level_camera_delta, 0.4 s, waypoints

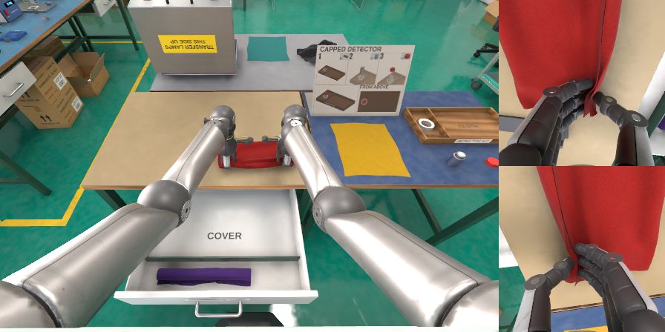R 139 703 585, -1 100 9, 0 -9 100, 2, tips 0 -18 145, 23 -2 145, 0 1 147, -23 -1 146. L -82 706 579, 0 100 7, 0 7 -100, 3, tips 0 26 143, 23 6 144, 0 6 144, -23 6 143. Base. Head 0 52. Camera 1523, 0 79 62, 100 0 0

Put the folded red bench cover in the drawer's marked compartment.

R499481494505500500498t500514495i500495498m500492496r500495497 L501481493505499500497t500497499i500500499m500501500r500501500 B500500500
